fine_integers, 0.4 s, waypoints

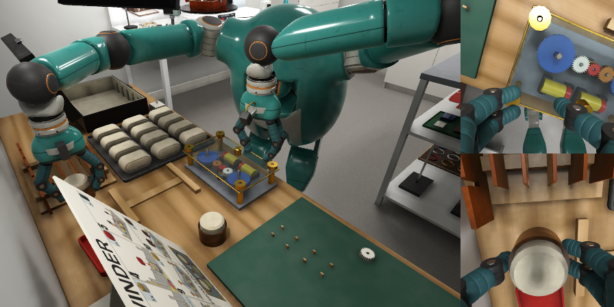R 671 -236 871, -1 1 -100, -91 40 2, 49, tips 0 -33 145, 12 33 146, -12 33 146. L 413 72 906, -1 1 -100, -7 -100 0, 35, tips 0 26 145, 12 -25 147, -12 -25 147. Base. Camera 953 273 1291, -73 -37 -57, -45 89 -1
67117,-23624,87101,17131,-26284,-268,4885,0,-3273,14479,1152,3321,14647,-1151,3324,14619,41270,7162,90578,-31348,1113,110,3458,0,2630,14542,1151,-2536,14686,-1152,-2538,14683,0,0,0

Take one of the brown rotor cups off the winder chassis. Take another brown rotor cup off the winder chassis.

67375,-23711,82585,17170,-26333,-146,3405,0,709,12789,1151,55,13622,-1151,232,13642,40754,8882,90668,-27734,14730,185,3415,0,2620,14547,1152,-2566,14669,-1151,-2569,14666,5,-3,-1
